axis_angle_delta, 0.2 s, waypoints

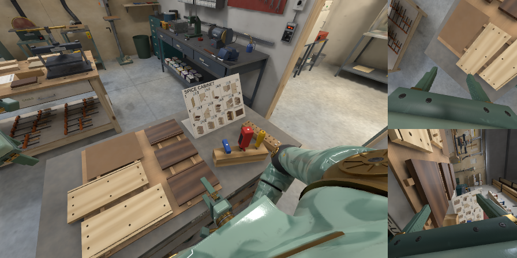R 285 -201 963, 98 -2 -17, 17 1 98, 110. L 549 251 1210, 38 0 -93, -85 -41 -34, 70. Base. Head -30 45. Camera 93 -41 1552, 61 -35 -71, -50 -87 0

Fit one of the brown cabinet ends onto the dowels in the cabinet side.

right position: 0.1 0.1 -0.3; gripper: 11.0
left position: 0.0 0.0 0.0
base: 0.0 0.0 0.0
head: 0.2 0.0
